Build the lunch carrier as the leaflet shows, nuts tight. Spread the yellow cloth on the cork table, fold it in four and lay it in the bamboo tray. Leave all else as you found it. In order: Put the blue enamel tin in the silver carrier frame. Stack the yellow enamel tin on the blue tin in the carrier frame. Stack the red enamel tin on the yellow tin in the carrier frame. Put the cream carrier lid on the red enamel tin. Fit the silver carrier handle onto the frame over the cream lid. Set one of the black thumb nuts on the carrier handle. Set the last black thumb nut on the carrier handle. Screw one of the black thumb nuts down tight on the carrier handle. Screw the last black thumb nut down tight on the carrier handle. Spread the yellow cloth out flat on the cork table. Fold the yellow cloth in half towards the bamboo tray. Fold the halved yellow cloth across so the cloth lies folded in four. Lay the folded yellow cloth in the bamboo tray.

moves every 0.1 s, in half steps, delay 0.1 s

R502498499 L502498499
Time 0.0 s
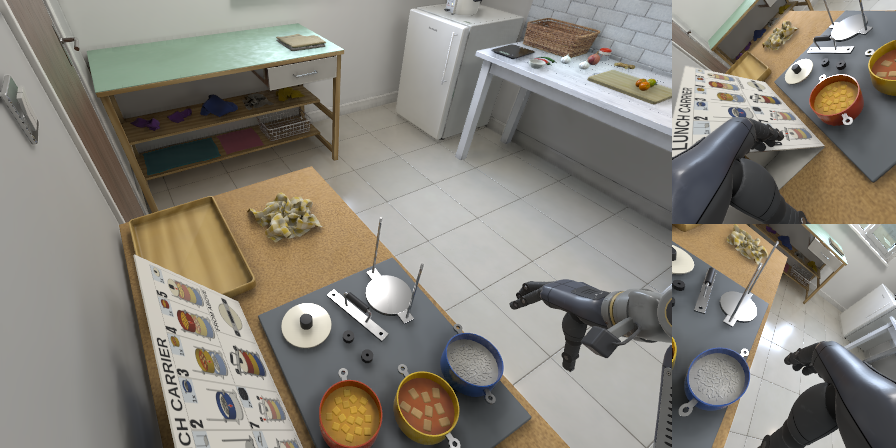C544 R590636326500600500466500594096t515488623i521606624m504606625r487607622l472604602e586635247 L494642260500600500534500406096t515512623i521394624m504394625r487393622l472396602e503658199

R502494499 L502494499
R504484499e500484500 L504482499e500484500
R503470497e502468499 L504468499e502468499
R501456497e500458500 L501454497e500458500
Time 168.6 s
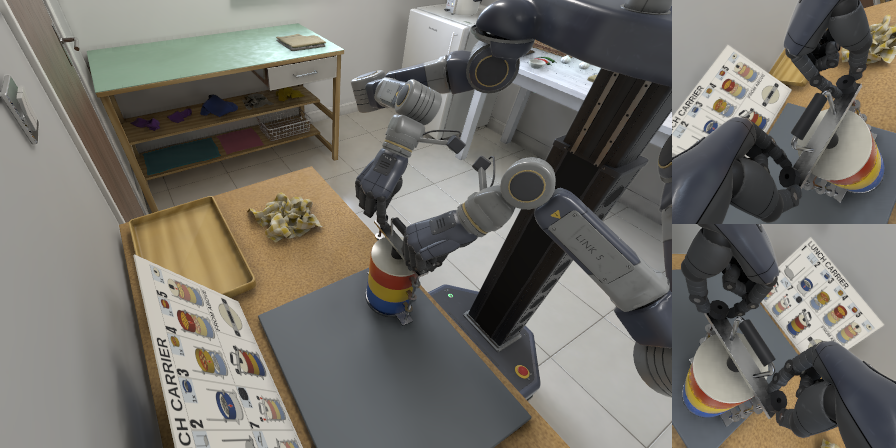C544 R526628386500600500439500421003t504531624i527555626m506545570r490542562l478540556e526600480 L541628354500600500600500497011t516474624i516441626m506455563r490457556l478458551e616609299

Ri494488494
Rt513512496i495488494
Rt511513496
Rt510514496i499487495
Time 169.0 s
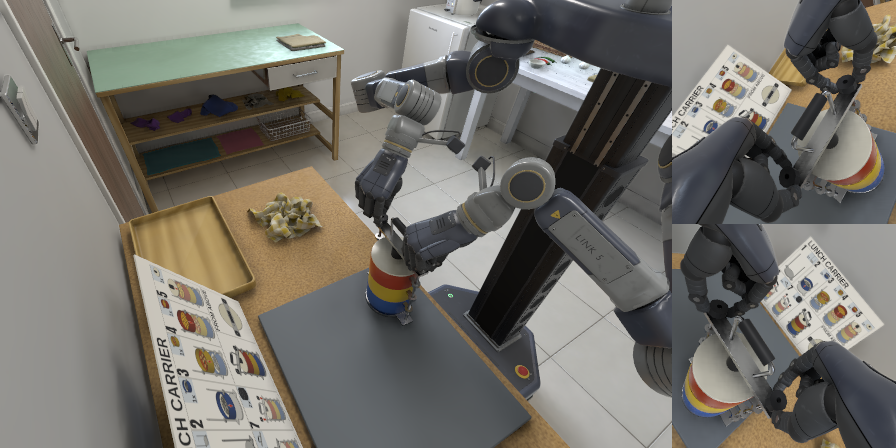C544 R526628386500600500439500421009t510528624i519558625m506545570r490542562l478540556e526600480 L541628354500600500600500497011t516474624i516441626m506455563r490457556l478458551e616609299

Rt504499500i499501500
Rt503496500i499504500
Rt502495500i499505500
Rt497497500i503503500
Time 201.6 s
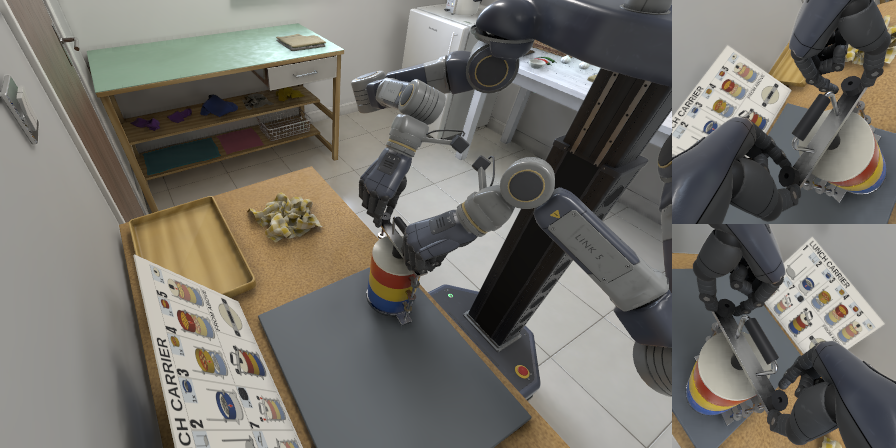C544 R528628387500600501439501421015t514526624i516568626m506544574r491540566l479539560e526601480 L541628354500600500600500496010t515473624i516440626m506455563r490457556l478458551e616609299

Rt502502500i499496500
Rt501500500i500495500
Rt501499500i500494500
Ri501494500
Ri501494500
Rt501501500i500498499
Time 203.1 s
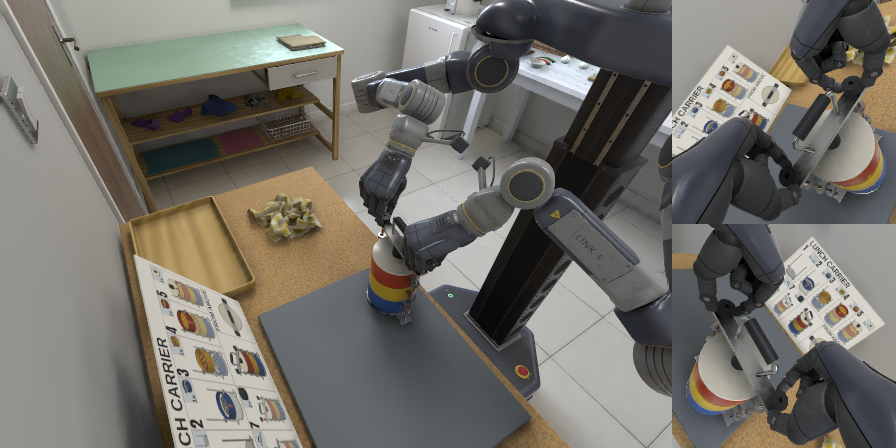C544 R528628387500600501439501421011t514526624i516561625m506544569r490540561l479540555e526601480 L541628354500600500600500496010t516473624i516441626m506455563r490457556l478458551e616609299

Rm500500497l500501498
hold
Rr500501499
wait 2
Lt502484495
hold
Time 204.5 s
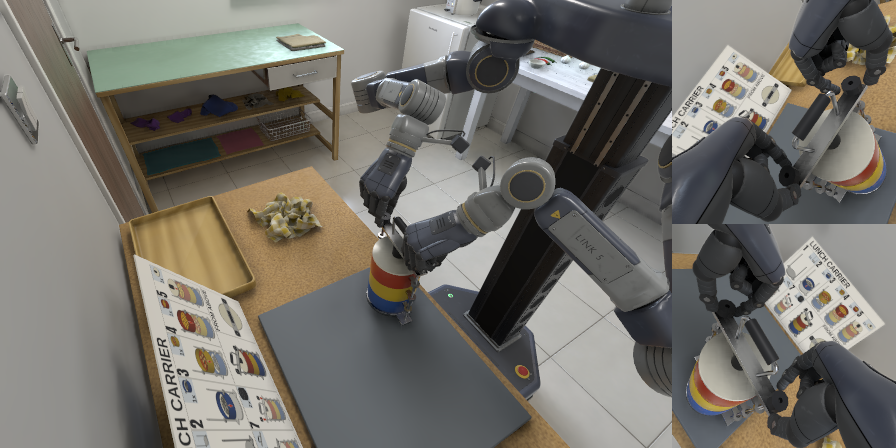C544 R528628386500600501439501421018t511522624i520565625m507544568r490541561l479540555e526601480 L541628354500600500600500496010t516473624i516440626m506455563r490457556l478458551e616609299

Rt489509500i509492500m500500502
Rt497509500i503492499
Rt504509500i496491499r500500501
Rt508509500i494491498m500500501l501500501
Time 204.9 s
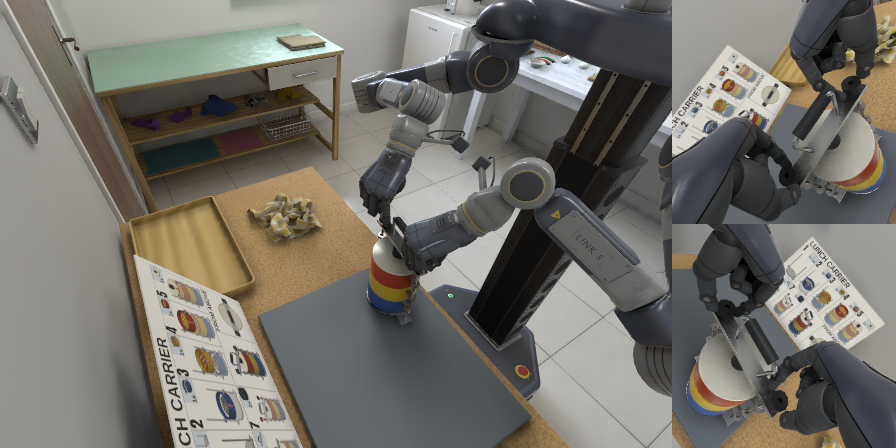C544 R528628386500600501439501421004t499531625i530556625m507544570r490541562l478540557e526601480 L541628354500600500600500496010t516473624i516440626m506455563r490457556l478458551e616609299

Rt508505500i495494498r500500501
Rt508503500
Ri495495497
Rt509503499i494496497
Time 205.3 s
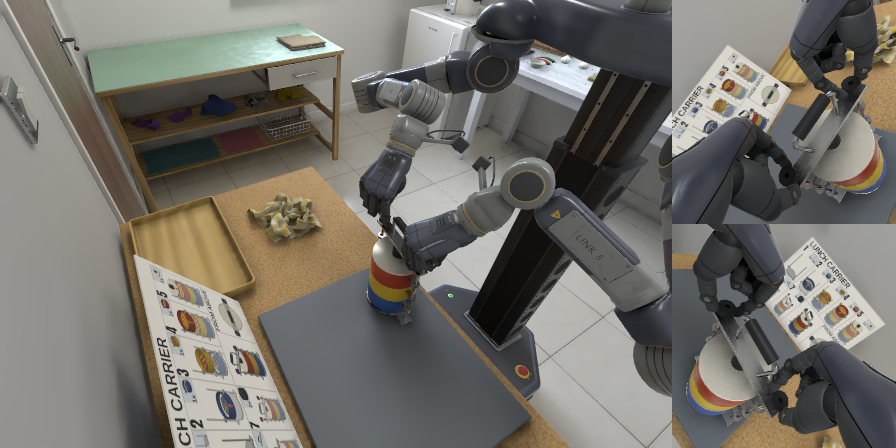C544 R528628386500600501439500421002t501533624i528555625m507544571r490541563l479540557e526601480 L541628354500600500600500496010t516473624i516440626m506455563r490457556l478458551e616609299

Rt511502499i493496497m500500501r500500501
Rt512502499i493495498
Rt512503499i494495498
Rt512505499i495495498
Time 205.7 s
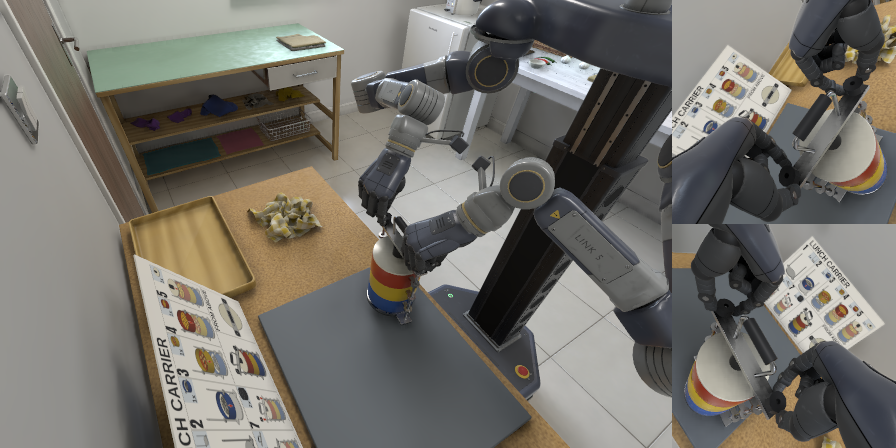C544 R528628387500600501439501421006t505530624i520557625m507544572r490541564l479540558e526601480 L541628354500600500600500496010t515473624i516440626m506455563r490457556l478458551e616609299

Rt512506499
Rt508496501i498505501l500500501
Rt507493501i499509502
Rt506493500i499510501
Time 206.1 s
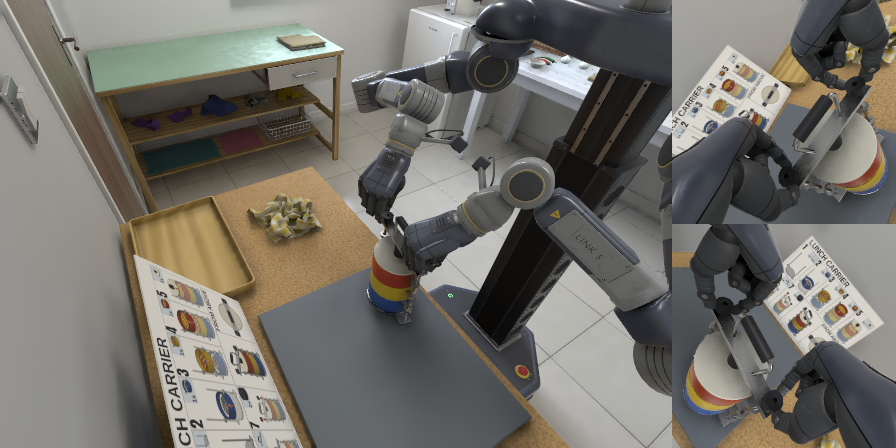C544 R528628387500600501439501421007t510528624i516556624m507544572r490541564l479540558e526601480 L541628354500600500600500496010t515473624i516441625m506455563r490457556l478458551e616609299

Rt501496500i503506500
Rt494501500i509500500
Rt489505500i514495500
Rt488508500i512493500
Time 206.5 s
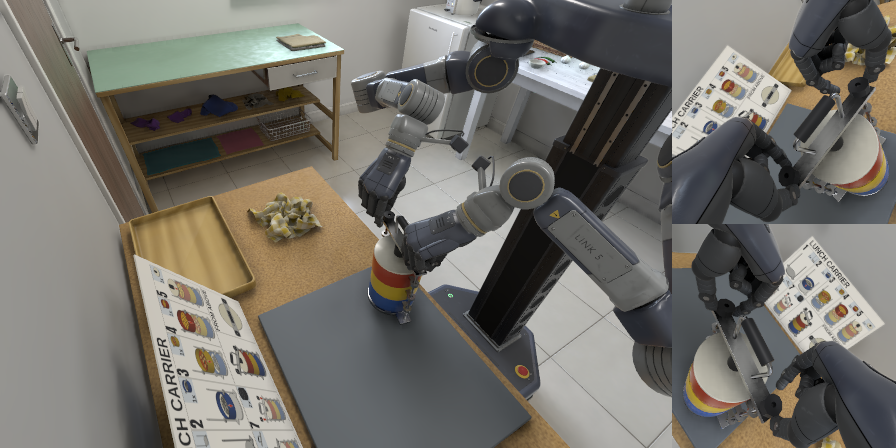C544 R528628387500600501439501421017t507522624i522564625m507544572r490541564l479540558e526601480 L541628355500600500600500496010t515472623i516440626m506455563r490457556l478458551e616609299

Rt493509500i506492499
Rt501509500i499491499
Rt507510500i495490498
Rt509506500
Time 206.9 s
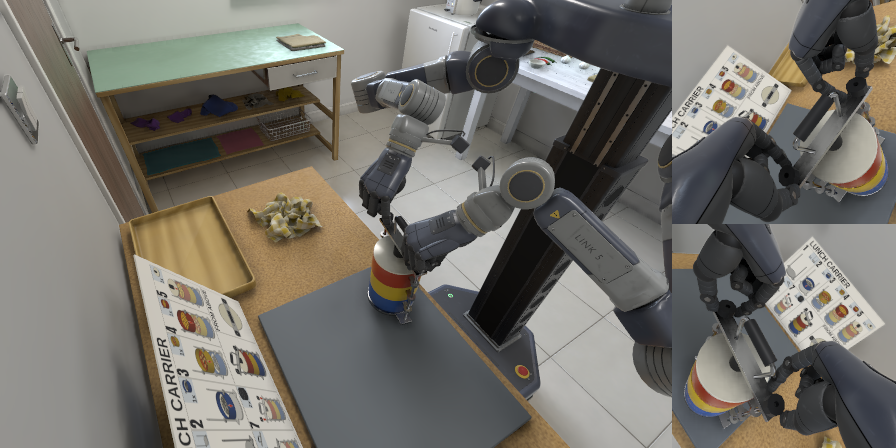C544 R528628387500600501439501421002t500532624i529554625m507544572r490541564l479540558e526601480 L541628355500600500600500496010t515472623i516440626m506455563r490457556l478458551e616609299

Ri496496499 Lt504485496i502516495
Rt507503500i496497499
Rt508502499i496498498
Rt509502499i495498498 Li502517494
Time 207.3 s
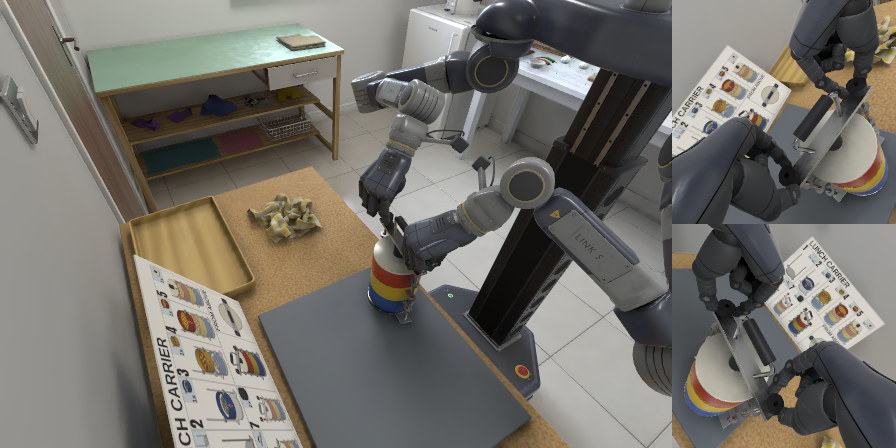C544 R528628387500600501439500421000t503533624i526553625m507544572r490541564l479540558e526601480 L541628355500600500600500496010t515472623i516440626m506455563r490457556l478458551e616609299

Rt511502499i495499498
Rt511502499i494499499
Rt511503499i495499499
Rt510503499
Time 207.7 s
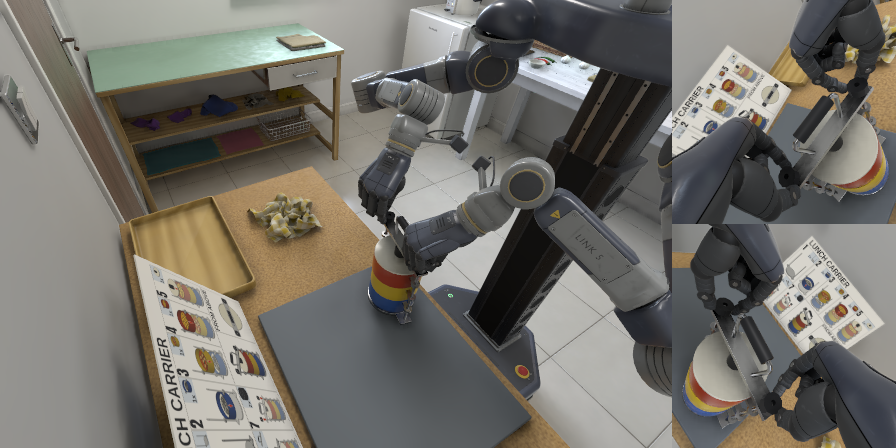C544 R528628387500600501439501421002t508532623i519553624m507544572r490541564l479540558e526601480 L541628354500600500600500496010t514473624i516441626m506455563r490457556l478458551e616609299

Rt507494501i497508502
Rt507492501i498510502 Lt505483495i502515494
Rt506491501i498511502
Rt504494501i501507501 L504498499500500500500
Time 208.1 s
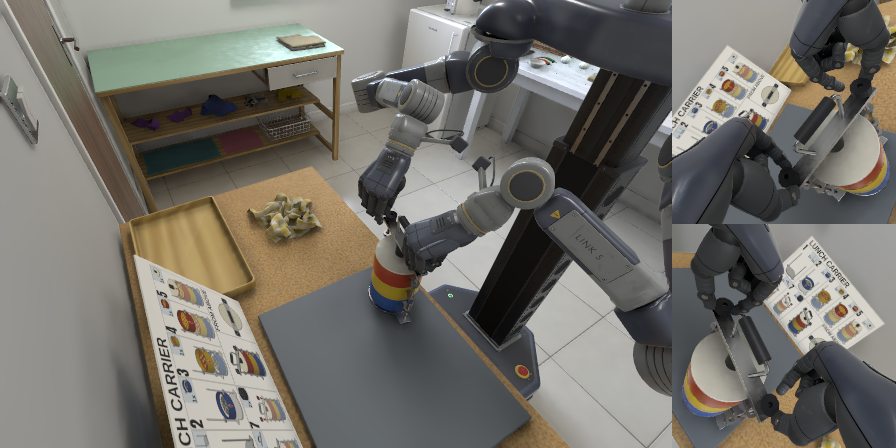C544 R528628387500600501439501421012t510525624i516560625m507544572r490541564l479540558e526601480 L541628355500600500600500496010t514473624i516441625m506455563r490457556l478458551e616609299

Rt497498501i507503500 L504498499
Rt490504501i512497500
Rt487508500i514493500
Rt491509500i509492500
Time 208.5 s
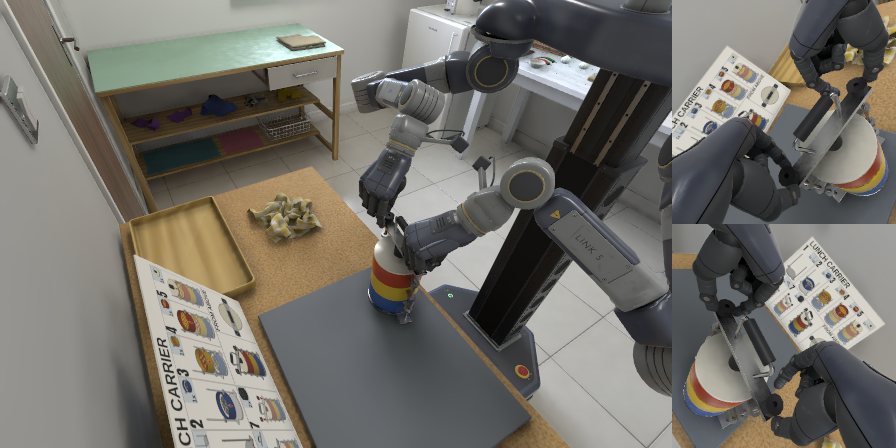C544 R528628387500600501439501421016t505523625i525563626m507544572r490541564l479540558e526601480 L541628355500600500600500496010t515473624i516440626m506455563r490457556l478458551e616609299

Rt498509500i502491499
Rt505509500i496491498
Rt508509499i494491497
Rt508504500i496495499
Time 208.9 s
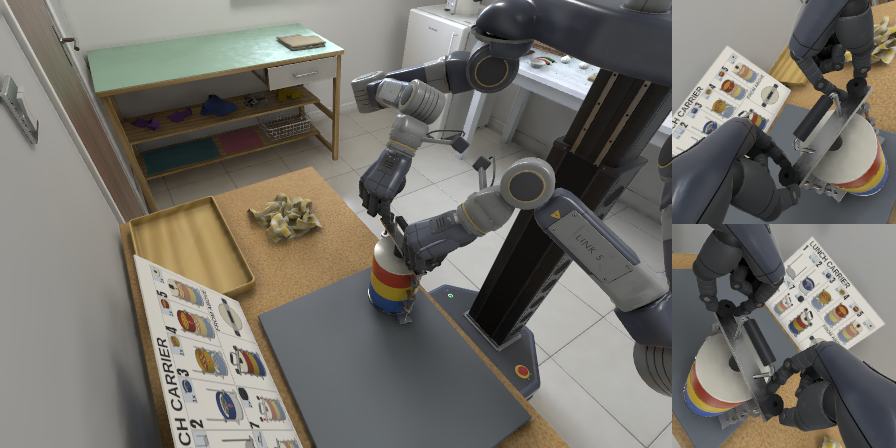C544 R528628387500600501439501421000t501534625i528552625m507544572r490541564l479540558e526601480 L541628355500600500600500496010t515472623i516440626m506455563r490457556l478458551e616609299

Ri497497499
Rt507502500i496498499
Rt508502499i495499498
Rt510501498i495499498
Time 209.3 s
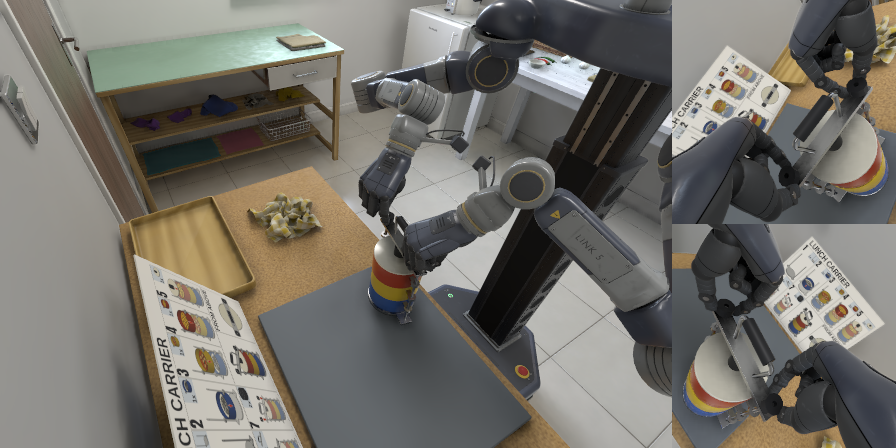C544 R528628387500600501439500421000t504533625i525553625m507544572r490541564l479540558e526601480 L541628354500600500600500496010t515473624i516440626m506455563r490457556l478458551e616609299

Rt511501499i495499499
Rt511502499i495499499
Rt510503499i496500500
hold
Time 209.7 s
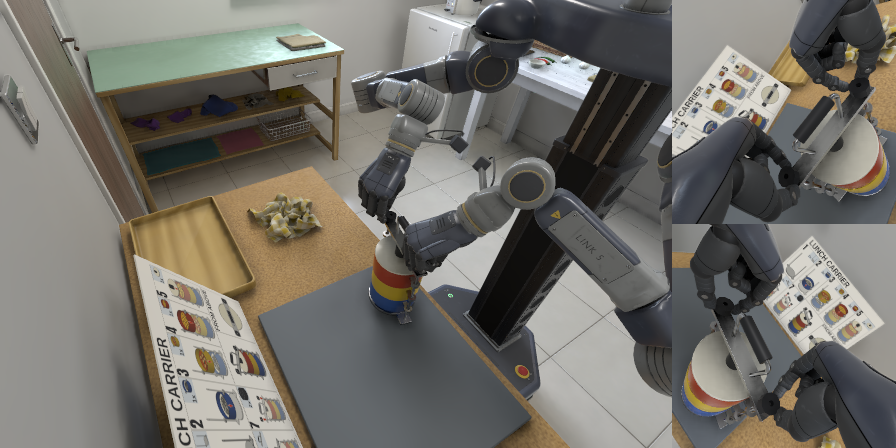C544 R528628387500600501439501421001t509532623i519552623m507544572r490541564l479540558e526601480 L541628354500600500600500496010t514473624i516441625m506455563r490457556l478458551e616609299

Rt506493501i497510502
Rt506490501i498512502
Rt505491501i498511502
Rt500496501i504505501
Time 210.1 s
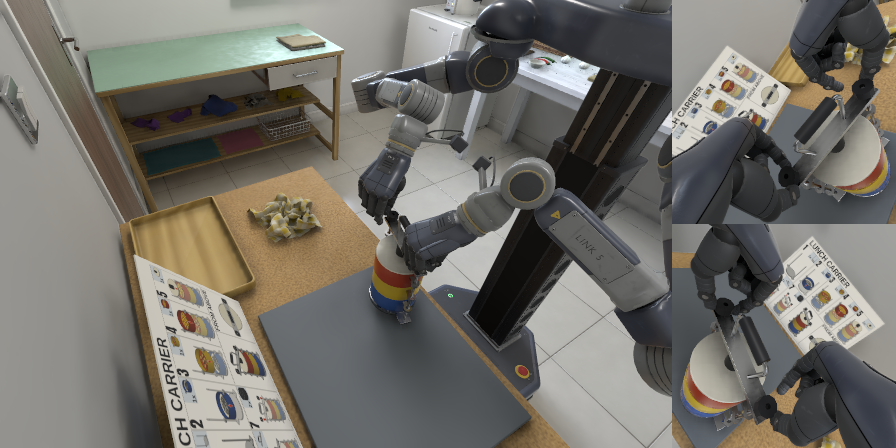C544 R528628387500600501439501421013t511524624i516562625m507544572r490541564l479540558e526601480 L541628355500600500600500496010t514473623i516441625m506455563r490457556l478458551e616609299

Rt493501500i511500500
Rt488506501i515495500 Lt506484496i502515495
Rt488508500i511493500
Rt495509500i505492499
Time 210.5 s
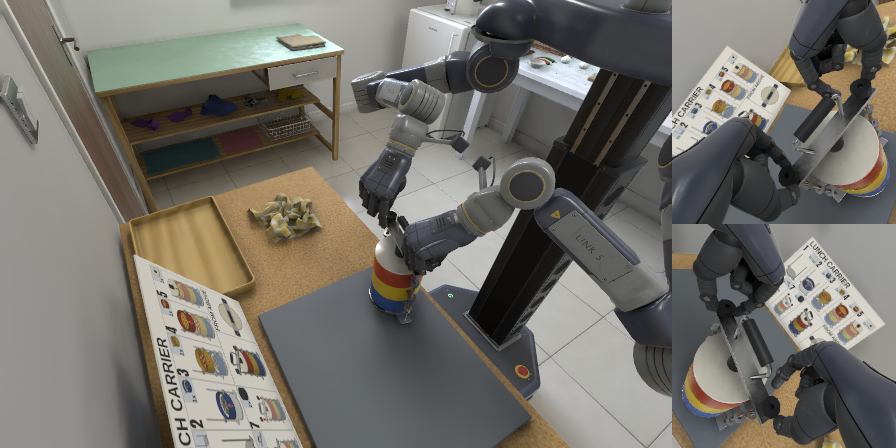C544 R528628387500600501439501421013t502525625i528562626m507544572r490541564l479540558e526601480 L541628355500600500600500496010t515473624i516440626m506455563r490457556l478458551e616609299

Rt503509499i498491498
Rt507509500i494490498
Rt508505500
Ri497497499
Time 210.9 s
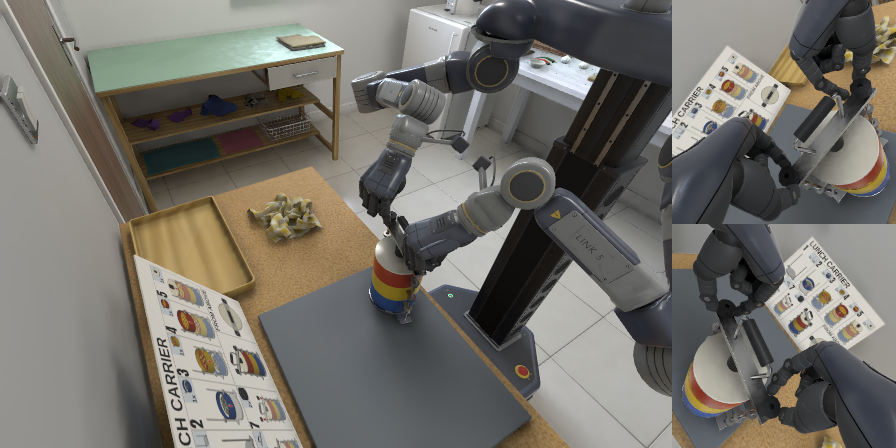C544 R528628387500600501439501421000t503536624i527551624m507544572r490541564l479540558e526601480 L541628354500600500600500496010t515472624i516440626m506455563r490457556l478458551e616609299

Rt505500499i498500499
Rt505499499i497501499
Rt506499499i496501499
Rt507498500i495502500
